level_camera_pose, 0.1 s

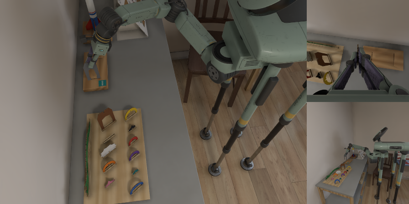R -298 826 748, -49 86 -14, -27 1 96, 3. Base. Camera 1065, -2 84 55, 100 2 0
R425707437451586486473501596003 B500500500

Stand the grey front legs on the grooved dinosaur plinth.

R421714448450586490480500598000
